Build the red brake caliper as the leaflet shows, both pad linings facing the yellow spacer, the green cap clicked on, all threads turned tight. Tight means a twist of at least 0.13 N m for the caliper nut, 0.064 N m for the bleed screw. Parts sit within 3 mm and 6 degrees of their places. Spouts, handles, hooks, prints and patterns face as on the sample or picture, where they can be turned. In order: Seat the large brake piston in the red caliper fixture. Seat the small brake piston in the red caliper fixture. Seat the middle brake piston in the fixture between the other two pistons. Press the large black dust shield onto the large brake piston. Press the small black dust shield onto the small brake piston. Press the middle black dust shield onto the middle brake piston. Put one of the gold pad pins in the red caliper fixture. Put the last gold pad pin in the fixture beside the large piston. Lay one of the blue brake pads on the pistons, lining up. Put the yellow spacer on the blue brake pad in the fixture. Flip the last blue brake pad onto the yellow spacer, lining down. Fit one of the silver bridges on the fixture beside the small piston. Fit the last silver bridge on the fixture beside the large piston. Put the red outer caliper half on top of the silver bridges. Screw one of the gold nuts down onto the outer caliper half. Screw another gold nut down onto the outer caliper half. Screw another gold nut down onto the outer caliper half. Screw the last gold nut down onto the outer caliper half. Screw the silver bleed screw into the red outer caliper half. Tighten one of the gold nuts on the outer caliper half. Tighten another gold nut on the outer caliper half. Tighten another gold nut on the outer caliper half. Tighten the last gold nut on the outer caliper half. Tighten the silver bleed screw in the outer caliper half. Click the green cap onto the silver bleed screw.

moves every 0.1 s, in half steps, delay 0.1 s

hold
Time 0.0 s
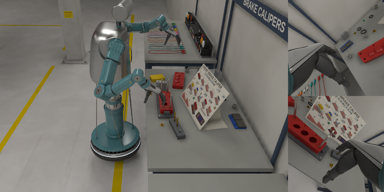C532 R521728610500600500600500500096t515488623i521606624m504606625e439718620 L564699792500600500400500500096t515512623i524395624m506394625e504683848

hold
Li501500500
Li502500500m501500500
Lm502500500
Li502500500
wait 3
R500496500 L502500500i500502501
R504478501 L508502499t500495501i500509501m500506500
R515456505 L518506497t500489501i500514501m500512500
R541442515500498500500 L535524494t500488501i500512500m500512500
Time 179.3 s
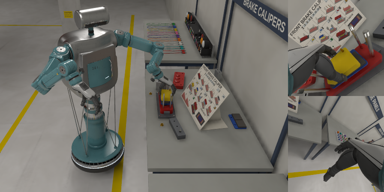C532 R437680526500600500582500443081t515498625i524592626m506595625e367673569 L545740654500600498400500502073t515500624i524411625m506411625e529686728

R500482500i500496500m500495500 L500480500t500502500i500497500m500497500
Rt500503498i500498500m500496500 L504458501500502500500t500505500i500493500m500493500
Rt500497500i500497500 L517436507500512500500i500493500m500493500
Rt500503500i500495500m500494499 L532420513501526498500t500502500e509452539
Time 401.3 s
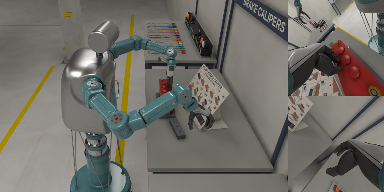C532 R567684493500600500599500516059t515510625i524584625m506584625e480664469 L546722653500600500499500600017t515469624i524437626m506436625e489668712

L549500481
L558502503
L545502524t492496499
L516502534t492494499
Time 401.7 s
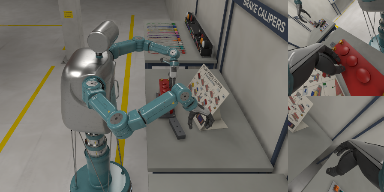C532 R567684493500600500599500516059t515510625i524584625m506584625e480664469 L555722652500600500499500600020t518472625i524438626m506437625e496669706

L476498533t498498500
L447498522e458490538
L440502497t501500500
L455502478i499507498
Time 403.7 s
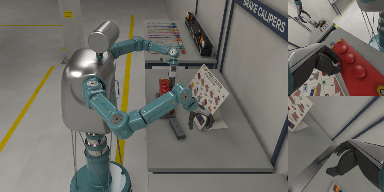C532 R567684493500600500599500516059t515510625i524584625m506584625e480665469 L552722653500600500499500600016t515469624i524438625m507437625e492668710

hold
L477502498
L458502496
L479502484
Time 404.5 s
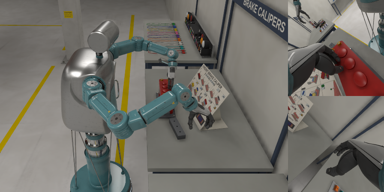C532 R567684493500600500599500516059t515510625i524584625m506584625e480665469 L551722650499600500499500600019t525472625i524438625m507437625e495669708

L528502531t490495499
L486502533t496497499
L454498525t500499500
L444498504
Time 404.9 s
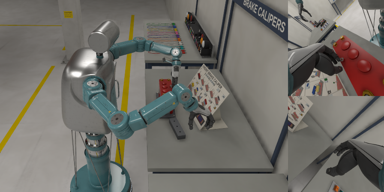C532 R567684493500600500599500516059t515510625i524584625m506584625e480665469 L554722656500600500499500600018t514469624i523434626m507437625e492668710

L450502485502502500500i500506499
L474504470
L507500464i500501500
L538502475
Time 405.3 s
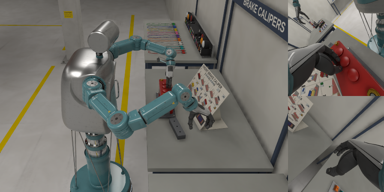C532 R567684493500600500599500516059t515510625i524584625m506584625e480665469 L547722652500600501499499600017t515469624i524438625m507437626e491669711

L555500492
L552500515e526498475
L540500531t491497500e508496490
L502502534t492495499i500499500e486496513
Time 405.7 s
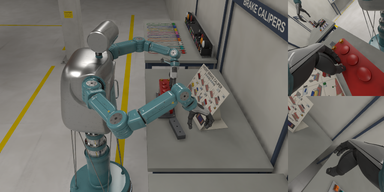C532 R567684493500600500599500516059t515510625i524584625m506584625e480665469 L556722652500600500499500600019t518471625i524438625m507437625e496669706

L465500529t498499500
L445498512
L442502493i500505499
L463502474i500506499
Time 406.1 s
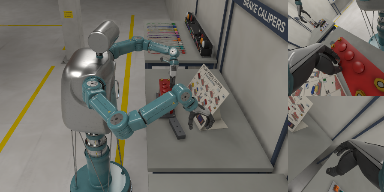C532 R567684493500600500599500516059t515510625i524584625m506584625e480665469 L551722656502600500498500600019t514469625i524433626m505437626e490668712

L474502460i500504499
L518500468i500501500
L552502482i500499500
L556502508
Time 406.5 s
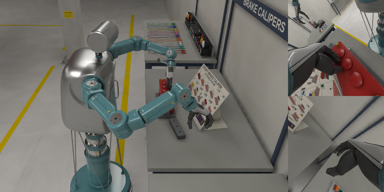C532 R566684493500600500599500516059t515510625i524584625m506584625e480664469 L550722650500600501499499600018t519471625i524438625m507437625e494669709

L545500524
L514500522e495494505
L473502507t491497499e476492523
L465496500t498499499
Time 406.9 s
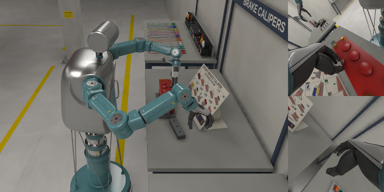C532 R567685493500600500599500516059t515510625i524584625m506584625e480665469 L555722653500600500499500600017t514470625i524437625m507437625e494668709

hold
Lt502500500
hold
hold
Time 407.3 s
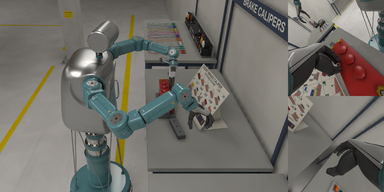C532 R567684493500600500599500516059t515510625i524584625m506584625e480664469 L552722653500600501500499600017t514469624i524437625m507437625e492668710

L500484502t500501500m500499500
L500472502t500501500
L500464500
L500466500
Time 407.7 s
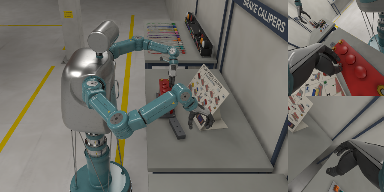C532 R567684493500600500599500516059t515510625i524584625m506584625e480664469 L552718653500600500500500600018t515470624i524437625m507437625e492667710

L500478500
hold
L500500500
hold
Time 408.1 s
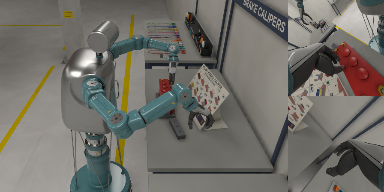C532 R567684493500600500599500516059t515510625i524584625m506584625e480664469 L552714653500600500500500600018t515470624i524437625m507436625e492666710

hold
Lt500501501i500497501m500501499
Lt500510502i499487503m499508494
Lt500525502i498472502m498518476
Lt501536499i495465499m499518462
Lt500533497i495470496m500510460
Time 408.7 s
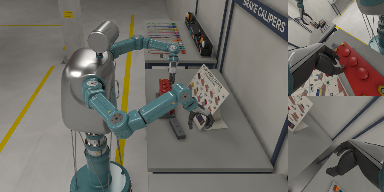C532 R567684493500600500599500516059t515510625i524584625m506584625e480664469 L552714653500600500500500600035t515485627i523418628m506450611e492666710

Lt501521496i495483496m501503476
Li495493497m501501489
Li497498499m501501494
Lm500500495
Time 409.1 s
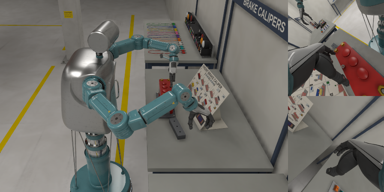C532 R567684493500600500599500516059t515510625i524584625m506584625e480664469 L552714653500600500500500600070t516511623i517395624m506457579e492666710

hold
hold
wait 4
L510492490500498498500t500491502i500503501
L520484478503496495500t500485502i500508502
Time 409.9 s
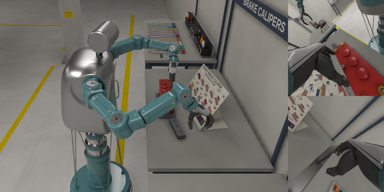C532 R567684493500600500599500516059t515510625i524584625m506584625e480664469 L552714653500600500500500600071t516512623i515395624m506457574e492666710

L535486461512486488500t500483501i500512501
L547494446520476478500t499488500i499512500e527472472
L558498432528466466500t499490500i499510500
L565498423531460458500t500488500i500511500
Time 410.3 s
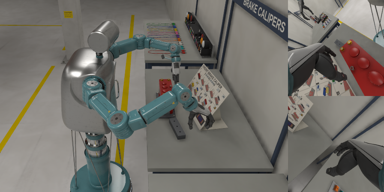C532 R567684493500600500599500516059t515510625i524584625m506584625e480665469 L560712645511599512486490599047t515494624i515409625m506457574e499660704

L568500416529458450500t500484500i500512500
L568500418527460446500i500511500
L565500423521466447500t500492500i500512500
L560502430515472452500t500499500i500505500
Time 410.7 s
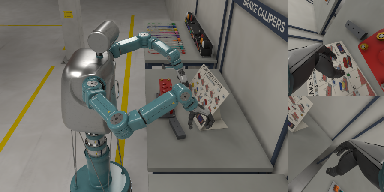C532 R567684493500600500599500516059t515510625i524584625m506584625e480665469 L575712629536585538453481586025t515479625i515422625m506457574e509655688

L549502444510480466500t500499500i500506500
L537500458507490480500
L522500478502496491500t501493499i501509499m500500498
Lt500499500i500502500m500500501
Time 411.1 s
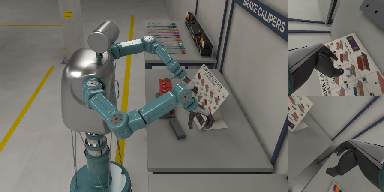C532 R567684493500600500599500516059t515510625i524584625m506584625e480665469 L585711619547574549440486579020t515478625i515428626m506457574e514657676

Lm500500501
hold
hold
B499502499
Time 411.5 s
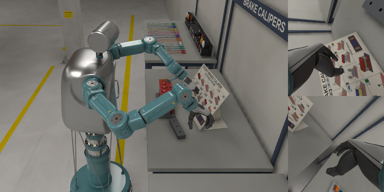C532 R567684493500600500599500516059t515510625i524584625m506584625e480665469 L586711618547574549440487579018t515476624i515429626m506457574e514657676

B495507495
B491515488
B486523482
B481531477
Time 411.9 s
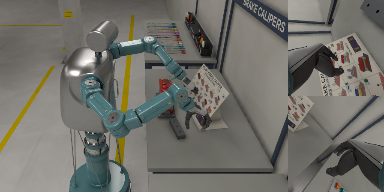C532 R560684494500600500599500512059t515510625i524584625m506584625e472665473 L583712619549574547442487581018t515477625i515429626m506457574e513657679

B477537472
B474543468
B471548464
B469553460
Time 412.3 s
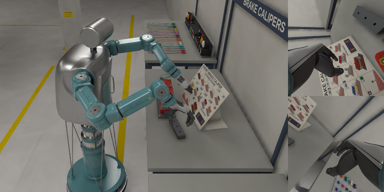C532 R539684500500600500600500503059t515510625i524584625m506584625e450665488 L574712623553574542450487586018t515477625i515429626m506457574e510657689

B467556458
B466558457
B466559456
B466559456
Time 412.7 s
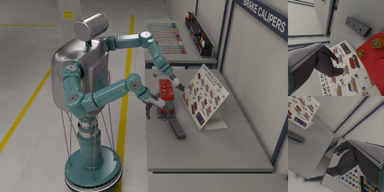C532 R512684512500600500599500490059t515510625i524584625m506584625e422665512 L563711629558574535462487592018t515477625i515429626m506457574e508657703

B466557456
B467555458
B470551461
B472547465
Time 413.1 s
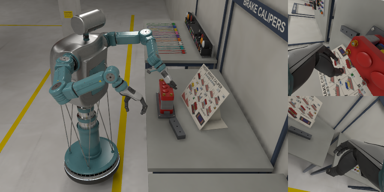C532 R487684527500600500597500477059t515510625i524584625m506584625e398665537 L552711636562574527474487596018t515477625i515429626m506457574e508657716

B475542468
B478536473
B482529478
B487521483
